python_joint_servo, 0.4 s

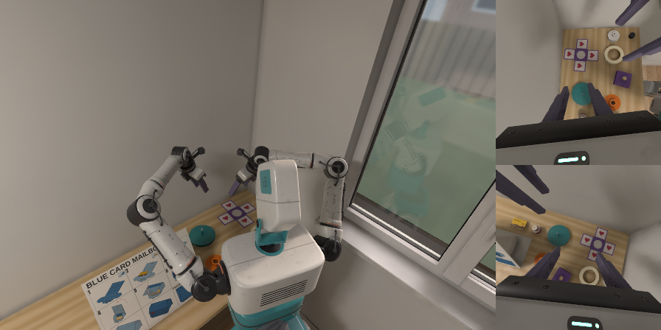R joints 144 23 -114 96 -56 67 35, 481 -38 337, 37 21 -91, 49 -87 0, 89. L joints 140 31 -125 80 -39 71 -24, 540 125 335, 22 -36 -91, -86 -51 0, 48. Torso joints 330. Base. Camera -506 366 1218, 75 -34 -57, -36 -93 7
right.servo_j([2.508, 0.409, -1.992, 1.674, -0.979, 1.177, 0.606])
right.gripper.move(0.089)
left.servo_j([2.439, 0.536, -2.186, 1.389, -0.685, 1.236, -0.420])
left.gripper.move(0.048)
torso.move(0.330)
base.move(0.000, 0.000, 0.000)

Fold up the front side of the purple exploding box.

right.servo_j([2.506, 0.403, -1.992, 1.669, -0.979, 1.178, 0.606])
left.servo_j([2.438, 0.539, -2.186, 1.390, -0.686, 1.233, -0.422])
base.move(-0.027, 0.003, -0.187)
